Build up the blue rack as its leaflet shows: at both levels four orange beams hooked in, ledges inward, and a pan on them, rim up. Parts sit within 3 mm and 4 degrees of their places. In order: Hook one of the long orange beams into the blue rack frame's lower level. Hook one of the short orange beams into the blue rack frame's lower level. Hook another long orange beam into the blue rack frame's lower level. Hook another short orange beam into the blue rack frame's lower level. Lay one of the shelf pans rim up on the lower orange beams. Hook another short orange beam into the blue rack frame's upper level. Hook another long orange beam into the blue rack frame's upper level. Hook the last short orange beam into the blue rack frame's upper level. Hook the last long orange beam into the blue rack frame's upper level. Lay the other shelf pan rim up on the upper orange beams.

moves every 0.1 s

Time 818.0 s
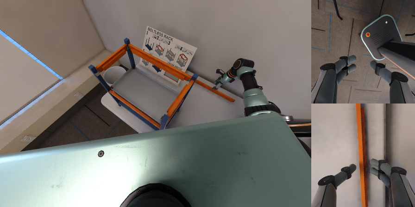C565 R615670362487599509559500581032t500475645i512524647m488524647e606603280 L437681242507600498589493454032t500525645i512476647m488476646e435599168

R499526499500500500500
R500518499
R500509499
hold
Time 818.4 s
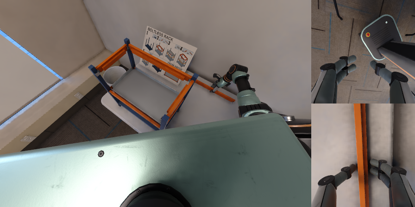C565 R615679362487599509559501581031t500475645i512524647m488523646e603604282 L437681242507600498589493454032t500525645i512476647m488476646e435599168

hold
R499500500t500503500i500496500m500496500
R500501500t500504500i500495500
Ri500495500m500496500
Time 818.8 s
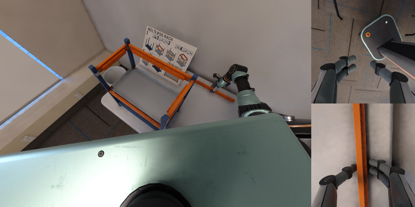C565 R615679362487599509559500581026t500478645i512521647m488521646e603604282 L437681242507600498589493454032t500525645i512476647m488476646e435599168

Rt500504500i500495500m500496500
Rt500504500i500495500m500496500
Rt500499500i500495500m500496500
Ri500495500m500496500
Ri500500499m500496500
